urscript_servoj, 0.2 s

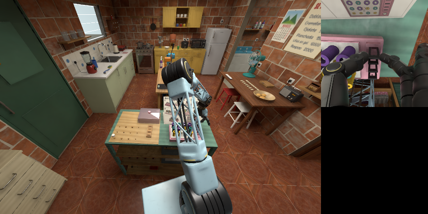R joints -2 48 -47 108 47 45 37, 596 -352 986, 0 -3 -100, -30 -95 3, 22, tips 0 -25 175, 30 102 174, 0 21 177, -30 100 175. Torso joints 606. Base. Head -15 41. Camera 22 181 1766, 73 -20 -65, -27 -96 0
servoj([-0.0351, 0.8355, -0.8173, 1.8801, 0.8223, 0.7824, 0.6485])
rq_move(218)
set_thumb([0.000, -0.025, 0.175])
set_index([0.030, 0.102, 0.174])
set_middle([0.000, 0.021, 0.177])
set_ring([-0.030, 0.100, 0.175])
set_torso([0.606])
set_base([0.000, 0.000, 0.0000])
set_head([-0.2684, 0.7084])

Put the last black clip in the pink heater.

servoj([-0.0314, 0.8484, -0.8170, 1.8803, 0.8464, 0.7857, 0.6276])
rq_move(243)
set_thumb([0.000, -0.008, 0.170])
set_index([0.030, 0.108, 0.170])
set_middle([0.000, -0.003, 0.167])
set_base([0.000, 0.000, 0.0004])
